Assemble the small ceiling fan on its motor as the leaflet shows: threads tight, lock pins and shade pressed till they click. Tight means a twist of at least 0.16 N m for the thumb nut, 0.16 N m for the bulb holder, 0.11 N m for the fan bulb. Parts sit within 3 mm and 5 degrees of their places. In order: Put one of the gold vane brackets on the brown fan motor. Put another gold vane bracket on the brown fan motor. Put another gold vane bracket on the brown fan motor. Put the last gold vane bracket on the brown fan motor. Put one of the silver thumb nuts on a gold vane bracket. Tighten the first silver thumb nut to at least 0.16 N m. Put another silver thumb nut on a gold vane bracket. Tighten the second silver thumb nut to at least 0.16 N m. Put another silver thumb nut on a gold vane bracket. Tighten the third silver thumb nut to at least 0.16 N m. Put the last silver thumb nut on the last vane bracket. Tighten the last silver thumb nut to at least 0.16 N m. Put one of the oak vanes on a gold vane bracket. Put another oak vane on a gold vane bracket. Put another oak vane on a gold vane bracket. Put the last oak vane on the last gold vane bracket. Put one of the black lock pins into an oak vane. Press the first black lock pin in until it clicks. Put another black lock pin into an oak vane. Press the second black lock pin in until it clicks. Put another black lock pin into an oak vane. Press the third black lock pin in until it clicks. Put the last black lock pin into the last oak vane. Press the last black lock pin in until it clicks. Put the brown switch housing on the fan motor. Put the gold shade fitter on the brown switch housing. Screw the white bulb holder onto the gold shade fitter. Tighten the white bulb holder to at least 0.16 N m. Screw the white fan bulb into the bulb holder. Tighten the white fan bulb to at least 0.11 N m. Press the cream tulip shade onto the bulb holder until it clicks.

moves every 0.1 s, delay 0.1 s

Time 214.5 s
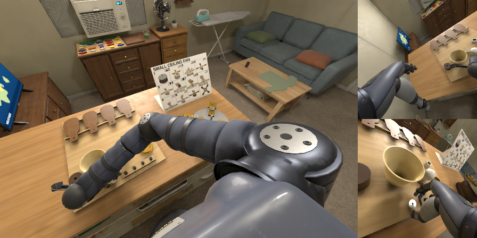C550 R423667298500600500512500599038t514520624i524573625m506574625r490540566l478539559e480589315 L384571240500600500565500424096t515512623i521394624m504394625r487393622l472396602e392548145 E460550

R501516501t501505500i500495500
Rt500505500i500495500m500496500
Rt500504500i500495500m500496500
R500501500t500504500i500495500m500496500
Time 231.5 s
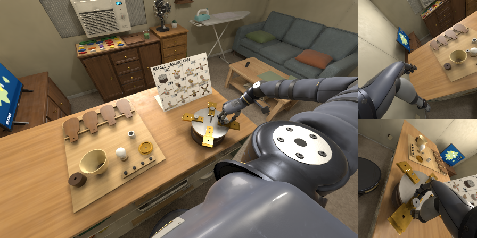C550 R564644365500600500401500490036t514521624i524572625m507572625r490540559l478541553e613552312 L384571240500600500565500424096t515512623i521394624m504394625r487393622l472396602e392547145 E460550

Rr500500502l500500503
Rr500500502l500500502
hold
Rr500500502
Rr500500502l500500501
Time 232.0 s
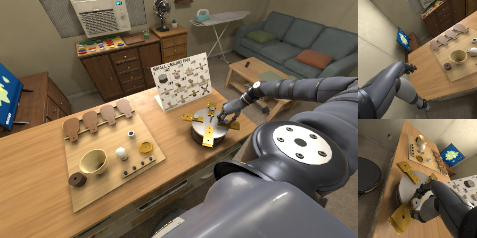C550 R564644365500600500401500490036t515521624i524572626m507573625r490540564l478540558e613552312 L384571240500600500565500424096t515512623i521394624m504394625r487393622l472396602e392547145 E460550

R500501500500496500500
R500500499500477500500
R500500500500456500500
R500501501500446499500
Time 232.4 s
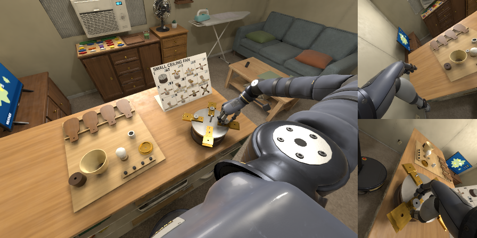C550 R564643365500600501406500467037t515521624i524572626m507573625r490540566l478540559e611553315 L384571241500600500565500424096t515512623i521394624m504394625r487393622l472396602e392547145 E460550

R500502501500444499500
R500502500499444499500
R500501500499444499500
R500501499500443499500
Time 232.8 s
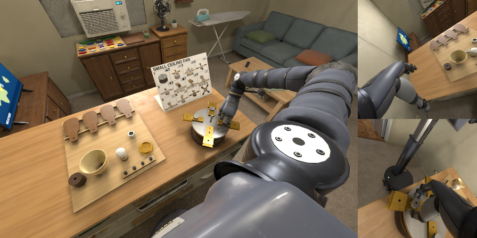C550 R564644365500600500461500408037t515521624i524572626m507573625r490540566l478540559e600555328 L384571240500600500565500424096t515512623i521394624m504394625r487393622l472396602e392547144 E460550

R500501500500443499500e483500516
R501501500500444499500 Le499501501
R500501501500444499500
R500501500500444499500e498497503
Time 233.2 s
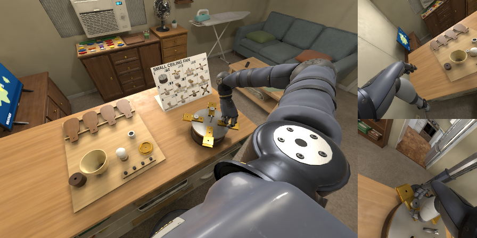C550 R565644365499600500542501409037t515521624i524572626m507573625r490540566l478540559e593556335 L384571240500600500565500424096t515512623i521394624m504394625r487393622l472396602e392547145 E460550

R500500500500443500500
R500501500500444500500
R500501500500445499500
R500501500501444499500
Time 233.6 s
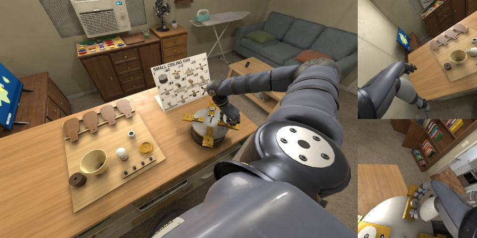C550 R564644366499600500596501472037t515521624i524572626m507573625r490540566l478540559e594556334 L384571240500600500565500424096t515512623i521394624m504394625r487393622l472396602e392547145 E460550

R500501500501444500500
R500501499500445500500
R500501499500449500500t500504500i500495500m500496500e527498466
R500501499501467500500t500505500i500494500m500495500
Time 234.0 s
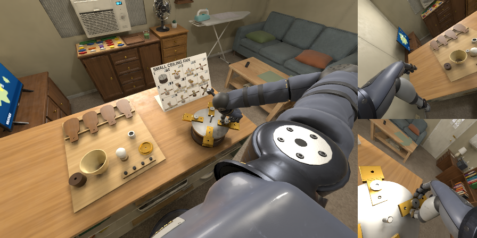C550 R564644366500600499585500552036t515521624i524572626m507573625r490540566l478540559e603555325 L384571240500600500565500424096t515512623i521394624m504394625r487393622l472396602e392547145 E460550

R500500500501488500500t500505500i500494500m500495500
Rt500504500i500494500m500495500
Rt500504500i500493500m500495500
Rt500504500i500499499m500495500
